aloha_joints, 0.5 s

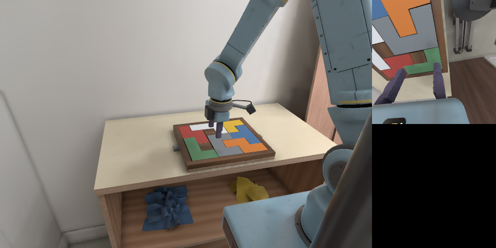R joints -10 23 17 131 -23 32 -60, 396 155 113, 0 0 -100, -100 -1 0, 60. Torso joints 506. Base. Camera -167 384 486, 85 -19 -49, -22 -98 0
[-0.177, 0.407, 0.305, 2.284, -0.393, 0.557, -1.045, 0.83, 0.506, 0.000, 0.000, 0.000]

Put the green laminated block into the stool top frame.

[0.180, 0.302, 0.338, 2.108, -0.381, 0.885, -1.557, 0.83, 0.505, 0.000, 0.000, 0.000]
